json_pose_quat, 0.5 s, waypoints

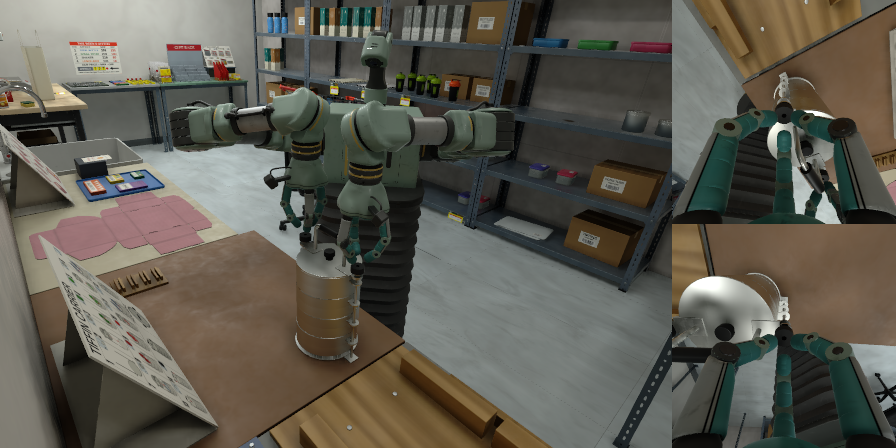R 426 -137 1120, 0 0 -100, -94 -33 0, 19, tips 0 -17 147, 15 9 147, -15 9 147. L 543 -14 1119, 0 -1 -100, 76 -65 0, 19, tips 0 18 147, 15 -9 146, -15 -8 146. Base. Camera 1208 -12 1499, -90 -7 -43, -9 100 4
{"right": {"position": [0.426, -0.137, 1.120], "rotation": [0.000, 0.816, -0.579, 0.000], "gripper": 0.019, "thumb": [0.000, -0.017, 0.147], "index": [0.015, 0.009, 0.147], "middle": [-0.015, 0.009, 0.147]}, "left": {"position": [0.543, -0.014, 1.119], "rotation": [0.002, 0.909, 0.416, -0.003], "gripper": 0.019, "thumb": [0.000, 0.018, 0.147], "index": [0.015, -0.009, 0.146], "middle": [-0.015, -0.008, 0.146]}, "base": [0.000, 0.000, 0.000]}

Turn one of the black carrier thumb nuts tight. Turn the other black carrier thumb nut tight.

{"right": {"position": [0.426, -0.136, 1.098], "rotation": [0.001, 0.808, -0.590, -0.001]}, "left": {"position": [0.543, -0.014, 1.098], "rotation": [0.001, 0.915, 0.404, -0.001], "index": [0.015, -0.008, 0.147], "middle": [-0.015, -0.008, 0.147]}}
